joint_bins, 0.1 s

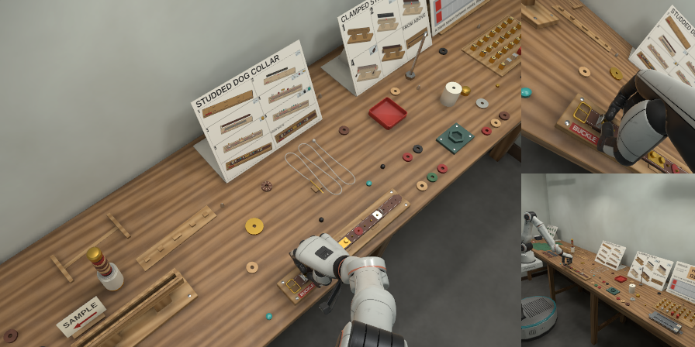R joints 62 13 133 64 42 -135, 393 -319 34, 7 0 -100, 100 -3 7, 0, tips 24 52 155, 26 78 157, 9 64 90, -14 61 80, -31 59 72. Torso joints 513. Base. Camera 113 120 1361, 39 -36 -85, -68 -73 0

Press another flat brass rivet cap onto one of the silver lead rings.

128 130 128 130 127 125 0 130 131 127 129 126 127 128 128 128 128 128 128 128 128 128 128 128 128 128
